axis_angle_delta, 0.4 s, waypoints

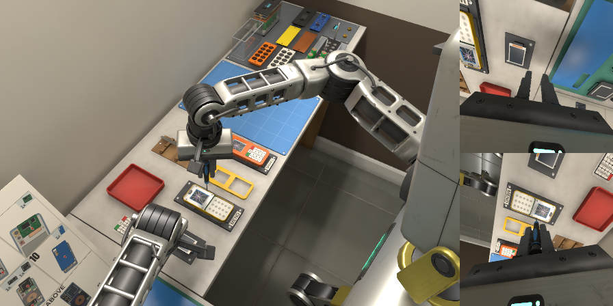R 476 -7 113, -1 0 -100, 71 71 0, 16. L 426 178 61, 20 -7 -98, -22 97 -11, 20. Base. Camera 160 307 759, 38 -48 -79, -76 -65 3

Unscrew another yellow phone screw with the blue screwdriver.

right position: 0.9 0.1 -0.1; rotation: 0.00 0.00 -1.00 56.3; gripper: 0.0
base: 0.0 0.0 0.0
